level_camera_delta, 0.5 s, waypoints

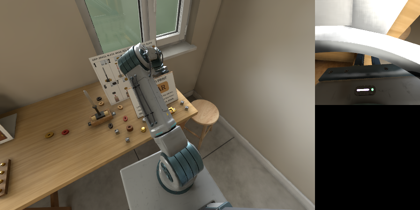R 53 637 666, 33 91 -27, 63 0 78, 18. Camera 667, 0 79 61, 100 0 0

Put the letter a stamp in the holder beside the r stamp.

R490450510500500500482
